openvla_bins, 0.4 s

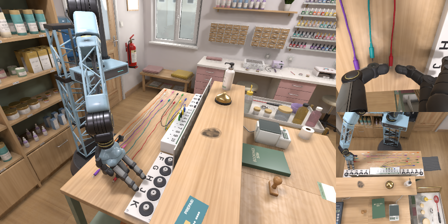R -231 277 776, 4 87 50, 92 16 -34, 14, tips 0 -19 158, 30 125 157, 0 18 160, -30 124 157. Camera 682, 4 -85 -52

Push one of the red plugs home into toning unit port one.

127 137 134 128 128 128 23 128 128 128 128 128 128 128 128 128 128 128 128
